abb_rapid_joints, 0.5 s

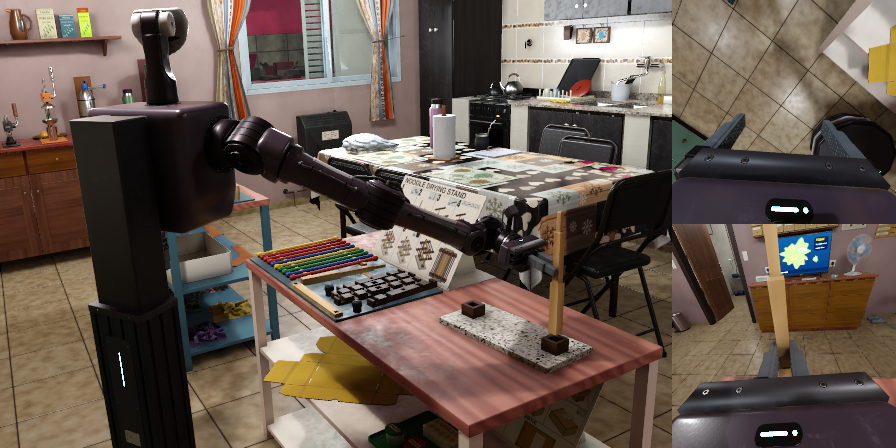R joints 32 58 -47 44 23 -89 93, 380 -805 212, -44 -88 -19, -90 44 0, 15. L joints -2 -3 39 104 -5 -92 -35, 386 462 66, 13 9 -99, 0 -100 -9, 110. Torso joints 742. Base. Camera -1013 -1064 725, 83 49 -27, 49 -87 -5
T_ROB_R: MoveAbsJ [32.4,58.4,-47.3,44.3,22.8,-88.8,93.5], vmax, fine, tool0;
T_ROB_R: g_MoveTo 14.9;
T_ROB_L: MoveAbsJ [-1.6,-2.6,39.1,104.1,-4.7,-92.4,-34.6], vmax, fine, tool0;
T_ROB_L: g_MoveTo 110.0;
Set_torso [742.3];
Set_base [0.0,0.0,0.0];

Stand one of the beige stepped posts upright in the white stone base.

T_ROB_R: MoveAbsJ [34.5,54.5,-49.3,37.2,18.1,-85.2,99.5], vmax, fine, tool0;
T_ROB_R: g_MoveTo 0.0;
T_ROB_L: MoveAbsJ [-1.7,-2.6,38.9,104.2,-4.6,-92.5,-34.4], vmax, fine, tool0;
Set_base [-0.1,-0.1,0.0];
